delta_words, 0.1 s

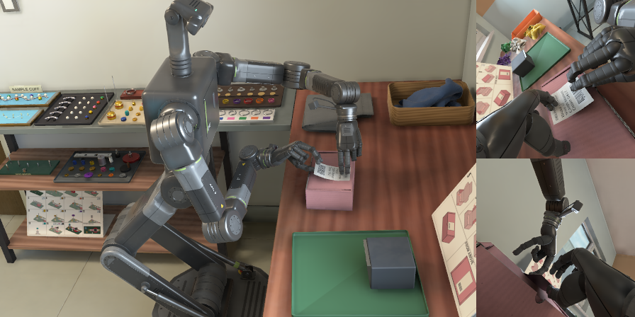R 146 977 1508, 77 40 -49, 43 -90 -8, 20, tips 15 29 124, 23 65 126, 6 65 125, -10 40 66, -21 39 59. L 240 988 1528, 5 98 17, 10 -17 98, 71, tips 15 -4 125, 24 -91 125, 7 -89 125, -10 -40 66, -21 -39 59. Base. Camera 1083, -5 52 85, 99 10 0

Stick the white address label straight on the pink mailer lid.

R left 4 away 1 tipaway 0 open 1t499499500i500500500m500500500r500500500l500500500 L left 1 down 9 away 2 tipaway 2 open 5t500500500i501500501m500491501r500500500l500500500 B500500500
